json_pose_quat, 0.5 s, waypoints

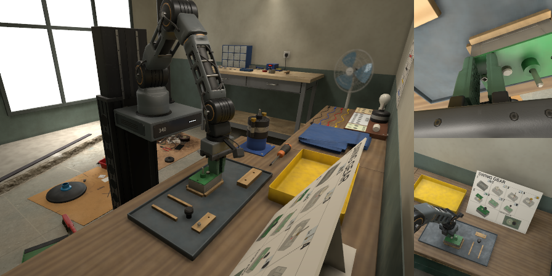R 507 -91 60, 0 0 -100, -8 -100 0, 13. Base. Camera 932 -618 432, -62 69 -37, 74 67 2
{"arm": {"position": [0.507, -0.091, 0.060], "rotation": [0.001, -0.999, 0.039, 0.000], "gripper": 0.013}, "base": [0.000, 0.000, 0.000]}

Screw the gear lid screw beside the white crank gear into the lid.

{"arm": {"position": [0.498, -0.076, 0.060], "rotation": [-0.002, -0.855, -0.519, -0.001]}}
